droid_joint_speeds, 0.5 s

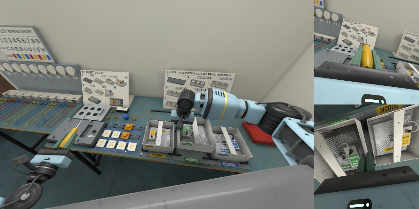R joints 83 40 -85 103 77 -87 -102, 443 -185 139, -1 1 -100, 27 96 1, 2. L joints 74 82 -114 130 -64 -59 -50, 417 336 221, 98 -17 0, -17 -98 0, 26. Torso joints 506. Base. Head -8 42. Camera 111 -12 638, 74 -10 -67, -14 -99 0

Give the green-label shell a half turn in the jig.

[-0.13, -0.04, -0.06, -0.10, -0.13, 0.13, -0.05, 1.00, 0.00, 0.00, 0.00, 0.00, 0.00, 0.00, 0.00, 1.00, 0.000, 0.000, 0.000, 0.000, 0.00, 0.00]
